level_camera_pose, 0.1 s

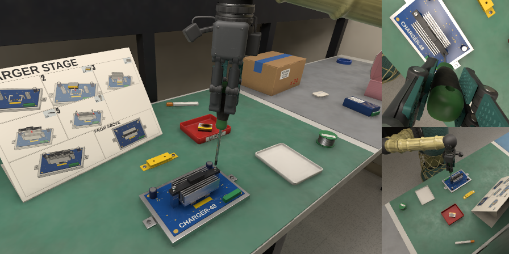R 73 195 443, -1 100 0, 28 0 96, 31. Base. Camera 440, 1 51 86, 100 -3 0
R518549361499600500528500596031 B500500500

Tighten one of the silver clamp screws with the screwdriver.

R518549361499600500528501596022
